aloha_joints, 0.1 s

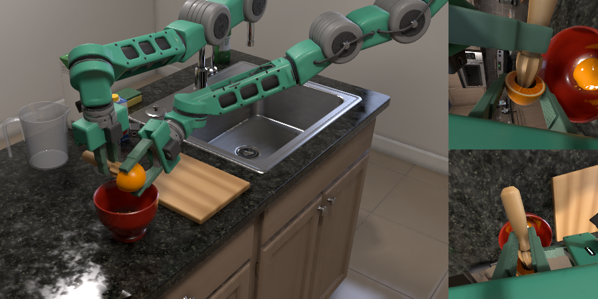R joints 8 33 37 26 136 126 48, 605 -318 1059, -9 3 -100, -98 19 9, 20. L joints -49 43 20 9 80 51 -11, 633 -246 1069, 96 -7 -27, -26 15 -95, 59. Torso joints 549. Base. Camera 1447 330 1730, -79 -35 -51, -43 90 3
[-0.860, 0.743, 0.344, 0.163, 1.403, 0.882, -0.188, 0.57, 0.142, 0.578, 0.651, 0.450, 2.378, 2.207, 0.845, 0.19, 0.549, 0.000, 0.000, 0.000]

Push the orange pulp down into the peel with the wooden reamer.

[-0.866, 0.720, 0.335, 0.228, 1.434, 0.875, -0.230, 0.48, 0.165, 0.573, 0.685, 0.416, 2.392, 2.201, 0.824, 0.00, 0.546, 0.000, 0.000, 0.000]
